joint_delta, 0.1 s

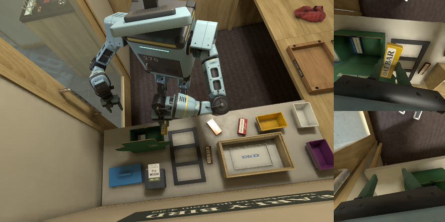R joints 37 44 -31 124 51 -101 20, 402 -246 144, 23 11 -97, -47 88 0, 68. L joints 78 31 -75 116 59 -102 93, 423 121 189, 24 7 -97, -27 96 1, 35. Torso joints 506. Base. Camera 696 366 1182, -33 -24 -91, -31 94 -13

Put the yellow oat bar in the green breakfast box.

R500500500499500501499500 L499485497482493501504496 B500500500
